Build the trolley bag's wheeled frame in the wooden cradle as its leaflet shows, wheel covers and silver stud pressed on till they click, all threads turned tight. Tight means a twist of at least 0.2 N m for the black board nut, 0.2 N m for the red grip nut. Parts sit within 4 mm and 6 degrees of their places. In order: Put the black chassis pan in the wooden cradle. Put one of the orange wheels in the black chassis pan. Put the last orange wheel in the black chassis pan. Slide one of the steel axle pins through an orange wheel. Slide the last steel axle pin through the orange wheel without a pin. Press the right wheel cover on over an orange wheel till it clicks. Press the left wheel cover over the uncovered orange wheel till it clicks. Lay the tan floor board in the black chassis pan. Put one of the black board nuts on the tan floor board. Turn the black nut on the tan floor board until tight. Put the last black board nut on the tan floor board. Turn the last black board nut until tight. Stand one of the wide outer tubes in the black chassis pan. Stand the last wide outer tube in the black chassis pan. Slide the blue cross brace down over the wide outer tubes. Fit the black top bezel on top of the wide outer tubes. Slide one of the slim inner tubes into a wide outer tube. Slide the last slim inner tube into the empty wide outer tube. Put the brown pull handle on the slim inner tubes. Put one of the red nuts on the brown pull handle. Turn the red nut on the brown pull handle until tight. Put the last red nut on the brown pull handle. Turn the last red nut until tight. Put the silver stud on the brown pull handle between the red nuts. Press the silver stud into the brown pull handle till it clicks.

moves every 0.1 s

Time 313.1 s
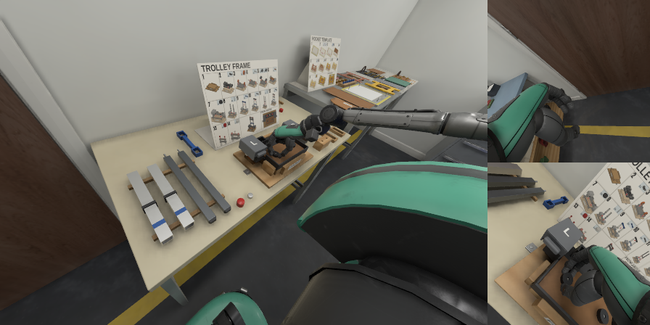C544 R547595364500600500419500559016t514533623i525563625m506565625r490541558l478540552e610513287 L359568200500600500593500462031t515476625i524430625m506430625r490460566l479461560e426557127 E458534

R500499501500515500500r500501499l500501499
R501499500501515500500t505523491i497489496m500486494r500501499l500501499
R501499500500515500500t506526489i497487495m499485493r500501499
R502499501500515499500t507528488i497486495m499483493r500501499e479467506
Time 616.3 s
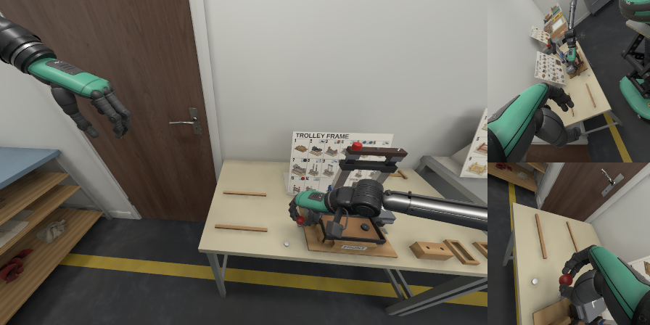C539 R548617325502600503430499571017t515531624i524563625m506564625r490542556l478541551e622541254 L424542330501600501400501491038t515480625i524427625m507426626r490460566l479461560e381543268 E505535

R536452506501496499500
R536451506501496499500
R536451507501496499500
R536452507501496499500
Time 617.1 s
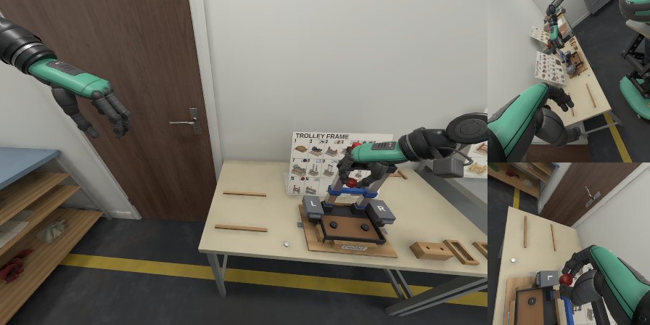C539 R577579331503600508423498563017t515531624i524563625m506564625r490542556l478541551e628536236 L425542330501600501400501491038t515480625i524427625m507426626r490460566l479461560e381544268 E505535

R541455512500496499500
R543461515498494499500
R545465521497493500500
R547471526496492501500
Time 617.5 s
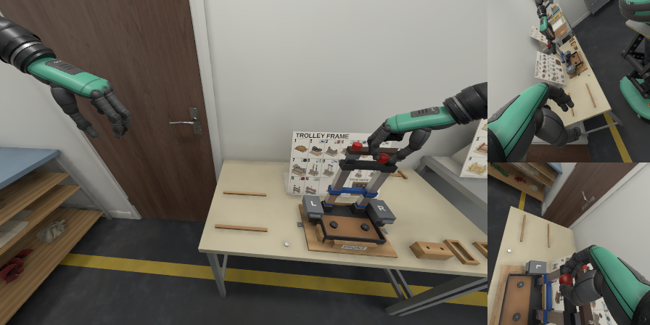C539 R594563337502600506417498556017t515531624i524563625m506564625r490542556l478541551e627531240 L424542330501600501400501491038t515480625i524427625m507426626r490460566l479461560e381544268 E505535

R548476529496492501500
R546481528496492501500
R540487526496493500500
R527501518497495500500
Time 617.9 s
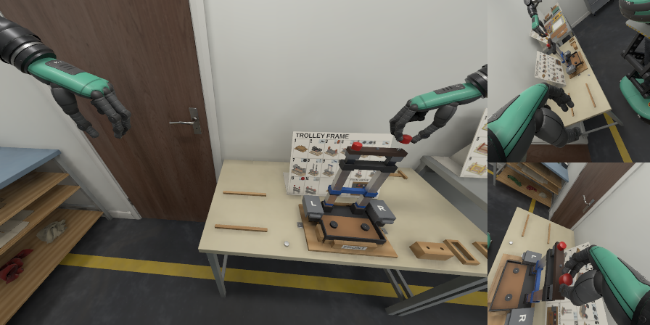C539 R611556347499600501412499547017t515531624i524563625m506564625r490542556l478541551e619526257 L424542330501600501400501491038t515480625i524427625m507426626r490460566l479461560e381544268 E505535

R514512509e490497516
R506513502e499501504
R502505500e500499500
Re501500500
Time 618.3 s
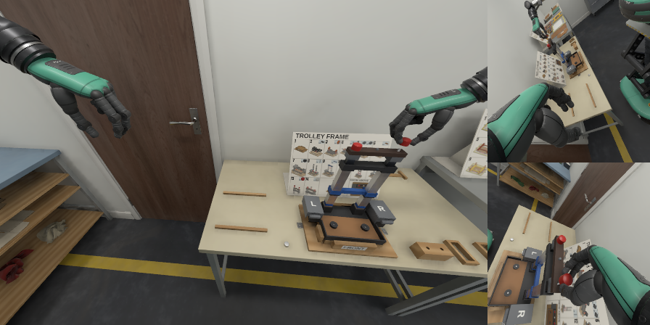C539 R613560349500600501411499546017t515531624i524563625m506564625r490542556l478541551e617526261 L424542330501600501400501491038t515480625i524427625m507426626r490460566l479461560e381543268 E505535

Rt499511496i499496499m501493497r500501500
hold
hold
Rt500513496i499495499
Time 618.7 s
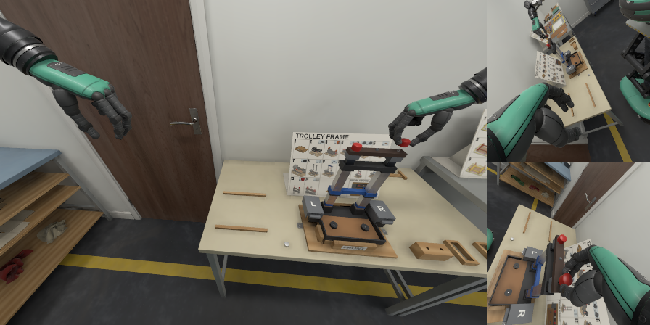C539 R613561349500600500411500546017t514531623i523563625m507564625r490543556l478541551e617527261 L425542330501600501400501491038t515480625i524427625m507426626r490460566l479461560e381544268 E505535

Rt501515495i499494498m499491496
R501502500
R501504500499500500500
R501507500t501515495
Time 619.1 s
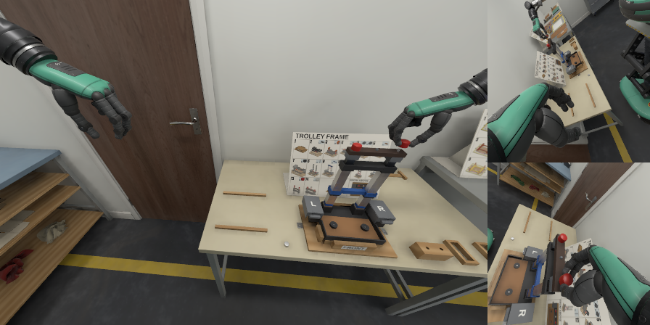C539 R614562349500600500411500546016t515532623i523563625m506563625r490543556l478541551e617527261 L424542330501600501400501491038t515480625i524427625m507426626r490460566l479461560e381544268 E505535

R500507500t501516495i499493498m500491496
R500508500m500490496
R500507500t501517495
R500505500
